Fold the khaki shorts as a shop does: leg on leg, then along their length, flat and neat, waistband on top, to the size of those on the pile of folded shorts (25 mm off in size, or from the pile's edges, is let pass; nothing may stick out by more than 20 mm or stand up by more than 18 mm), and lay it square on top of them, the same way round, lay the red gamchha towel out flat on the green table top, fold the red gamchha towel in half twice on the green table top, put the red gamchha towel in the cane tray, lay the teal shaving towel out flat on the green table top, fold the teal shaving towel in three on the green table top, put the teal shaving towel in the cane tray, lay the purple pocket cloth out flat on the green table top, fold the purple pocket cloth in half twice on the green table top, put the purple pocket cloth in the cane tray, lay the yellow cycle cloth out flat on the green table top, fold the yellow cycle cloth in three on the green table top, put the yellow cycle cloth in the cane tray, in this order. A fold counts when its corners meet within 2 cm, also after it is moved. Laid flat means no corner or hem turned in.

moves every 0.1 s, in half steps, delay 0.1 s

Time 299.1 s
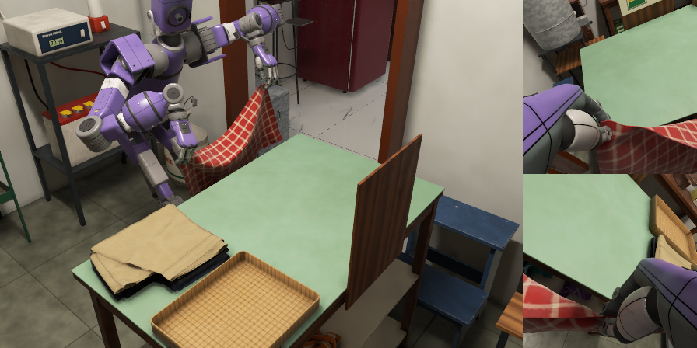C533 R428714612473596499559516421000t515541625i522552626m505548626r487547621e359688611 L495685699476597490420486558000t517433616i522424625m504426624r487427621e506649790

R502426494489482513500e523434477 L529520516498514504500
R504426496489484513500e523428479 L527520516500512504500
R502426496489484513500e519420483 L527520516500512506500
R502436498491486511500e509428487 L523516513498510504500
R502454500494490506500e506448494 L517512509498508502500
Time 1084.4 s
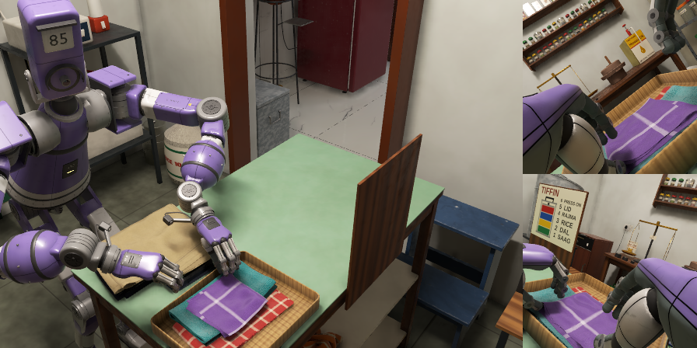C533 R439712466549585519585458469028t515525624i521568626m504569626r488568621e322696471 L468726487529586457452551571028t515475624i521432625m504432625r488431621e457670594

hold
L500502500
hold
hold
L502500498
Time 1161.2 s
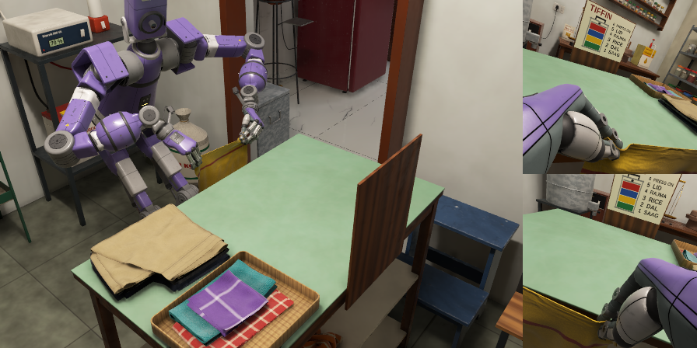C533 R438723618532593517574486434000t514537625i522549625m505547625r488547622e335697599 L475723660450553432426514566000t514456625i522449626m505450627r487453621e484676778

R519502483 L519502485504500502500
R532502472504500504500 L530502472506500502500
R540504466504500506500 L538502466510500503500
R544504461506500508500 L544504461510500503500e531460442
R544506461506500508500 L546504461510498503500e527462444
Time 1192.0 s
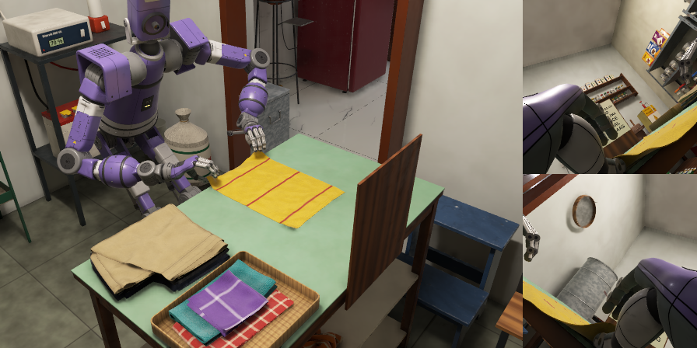C533 R452733610584553488553415497026t515526624i521567625m504568625r488568622e326726629 L489733652521553418491585552026t515473624i521433625m504433625r488432621e489688765

R506498496511500511500 L508500494513500513500
R506498496511500513500 L508498494513500513500
R504500496511500513500 L508498494511500511500
R504500496511500511500 L506498496509500510500
R502500496508500508500 L504500496506500508500
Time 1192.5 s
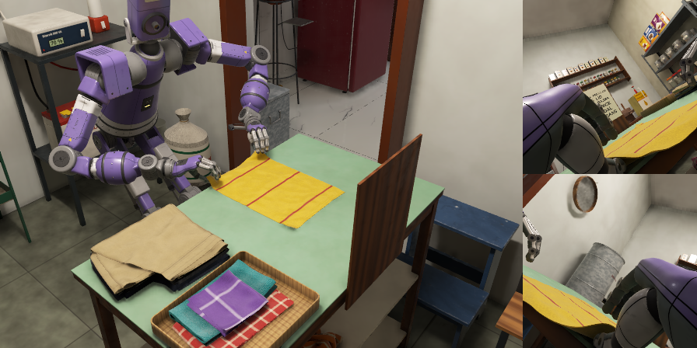C533 R453733609577563494562423489026t515526624i521567625m504568625r488568622e327717616 L490733650515563424482577561026t515473624i521433625m504433625r488432621e490685765

hold
R500500500
hold
hold
R500502500t500501500m500499500r500498500 L500502502t500498500i500501500m500501500
R498502500t500505500i500496500m500495500r500495500 L500504502t500494500i500505500m500505500r500504500
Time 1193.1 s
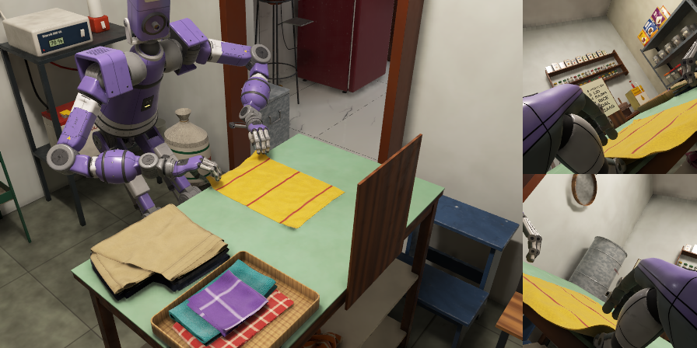C533 R453733609576565495564424487026t515526624i521567625m504567625r488568622e327716614 L491733650513565425480576562026t515473624i521433625m504433625r488432621e490685765

R498504500r500495500 L500504504
R498504500t500505500i500496500m500495500r500495500 L500504502t500495500i500505500m500505500r500504500
R496504498t500504500i500495500m500495500r500495500 L500504502t500496500i500505500m500505500r500504500
R496504498498500498500t500504500m500495500r500495500 L500504502t500496500i500505500m500505500r500504500
R496504500t500504500i500495500m500495500r500494500 L500502504498500498500t500496500i500506500m500505500r500504500
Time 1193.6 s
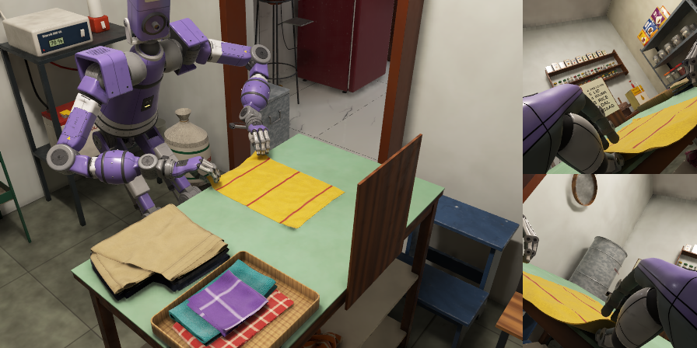C533 R452734609576565495564424487012t515533625i521560625m504560626r488560622e326717616 L491734650513565425480576562010t515466624i521441626m504440626r488439621e490685765

Rt500505500i500495500m500495500r500494500 L500502504t500496500i500506500m500506500r500504500
R498502502t500505500i500495500m500495500r500494500 L498502504t500496500i500506500m500506500r500504500
R496502500498500498500t500505500i500495500m500495500r500494500 L498504502t500496500i500506500m500506500r500504500
R496502500t500505500i500495500m500494500r500494500 L498504502500500498500t500495500i500506499m500506500r500504500
R498502500t499505500i500495500m500494500r500494500 L498502502498500498500t500495500i500507499m500506500r500504500
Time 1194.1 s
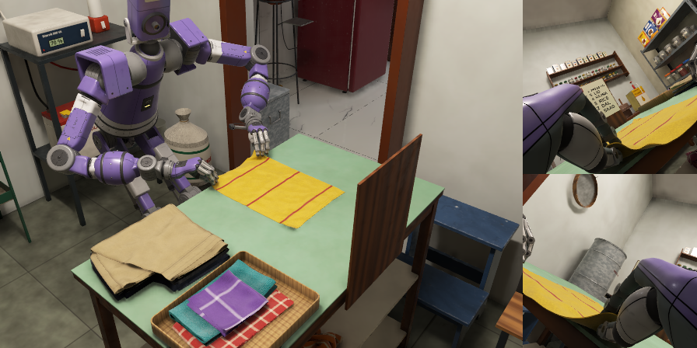C533 R451735609577564494563423488000t515539625i521554626m504552626r488551622e325718618 L490735651514564424481577561000t515462625i521448626m504448626r488444621e490686766

R498502500t500506499i500494499m500494499 Lt500493499m500505499r500504500
R498502500498500498500t500508499i500493498 L500500502t500490497i499507498m500503498r500507500
Rt501509497 Lt502475490i498514494m501507495
Rt502523491i499487495m501493496 L500500502500500498500t504464482i497521490m501511493
Rt504535483i497480491m501488494 L500500500t504461480i497523489
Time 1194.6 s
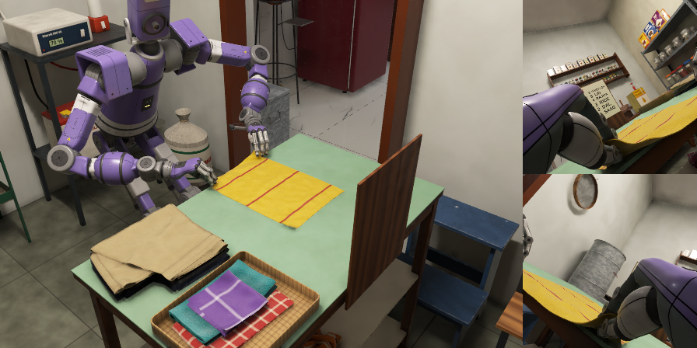C533 R451735609577563494562422489000t515540625i522551626m504550627r488547622e325719619 L490735652515563424481577561000t516459625i522449626m505451626r488452622e489686766

Rt505538479i497478489m501487492 Lm500512494
Rt505537480m501487493 Lt504464481
Rt505537480i496478489
Rt505536481
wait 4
R500488502504500504500 L500490502504500504500e504484502
R500474504508500508500 L498476504507500510500
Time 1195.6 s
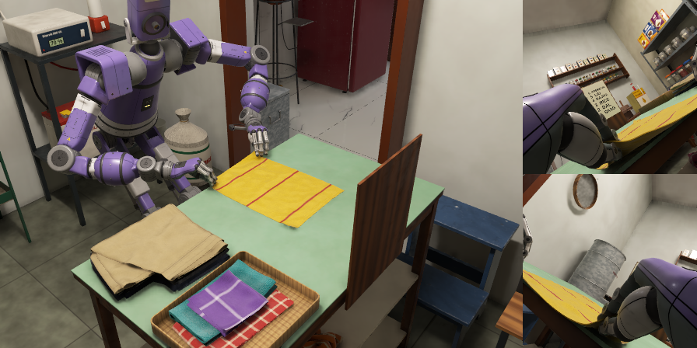C533 R451735609577564494563423488000t515542625i522550626m503549626r488547622e325718618 L490735652514564425481577561000t516459625i522449626m507450626r488453621e490685766

R500460504513500513500 L496462506511500515500
R498452504515500517500 L494454506515500517500
R496446502517500519500e511400421 L494446506517500519500
R494448502517500519500e512404435 L492444504517500519500
R494446500515500519500e511414449 L494444504517500519500
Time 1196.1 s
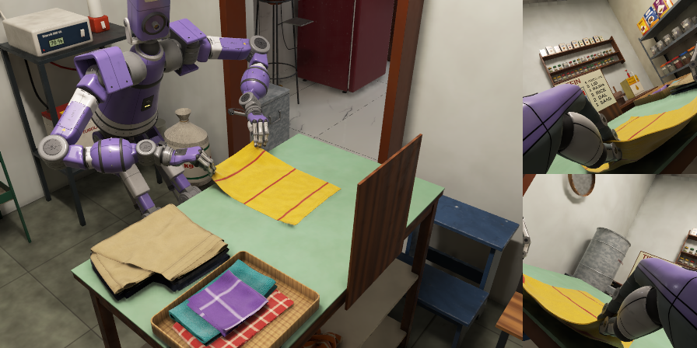C533 R450723611567574503573435478000t515542625i522550626m503549626r488547622e327698600 L489723654504574433470565570000t516459625i522449626m507450626r488453621e490675771

R494446502515498519500 L494446504515500517500
R494446504515498519500 L496448504515500517500
R494444504517500519500 L494446504515500519500
R494446506517500517500 L494446504515500519500
R494446504515500517500 L496446504515500517500
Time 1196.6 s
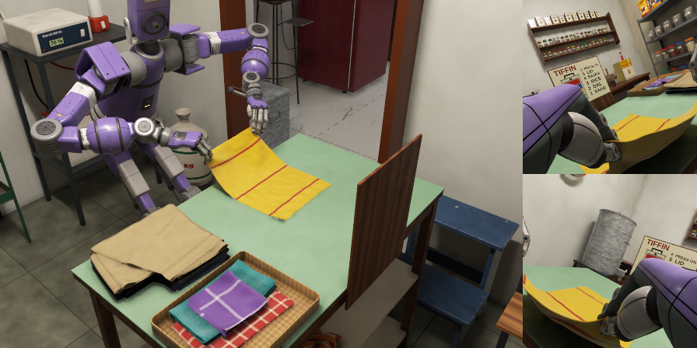C533 R448710612554583514582451470000t515543625i522550626m503549626r488547622e329681593 L487710655492582444462549578000t516458625i522449626m507450626r488453621e490662773

R494446506513500515500 L496446504515500515500
R494448506511500513500 L494448506513500513500e494460500
R494448506511500511500 L492446504511500513500e492466506
R494446506511498511500 L492446504511500511500e494474504
R496448504509498510500 L496448502509500510500
